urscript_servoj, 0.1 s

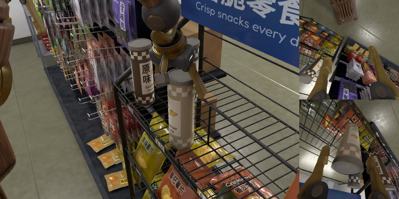R joints 155 14 -36 125 59 -14 -79, 380 -463 181, 33 -8 -94, 26 97 0, 100. L joints 147 -7 40 91 -19 -60 47, 430 -10 284, 0 0 -100, 0 100 0, 100. Torso joints 598. Camera -195 -597 533, 78 29 -55, 31 -95 -7
servoj([2.7046, 0.2404, -0.6256, 2.1867, 1.0374, -0.2481, -1.3768]) # right
rq_move(0) # right
servoj([2.5708, -0.1154, 0.6998, 1.5848, -0.3363, -1.0539, 0.8290]) # left
rq_move(0) # left
set_torso([0.598])

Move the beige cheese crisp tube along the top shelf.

servoj([2.6757, 0.3101, -0.5792, 2.1639, 1.0719, -0.1781, -1.4271]) # right
rq_move(89) # right
servoj([2.5710, -0.1154, 0.6999, 1.5839, -0.3361, -1.0559, 0.8287]) # left
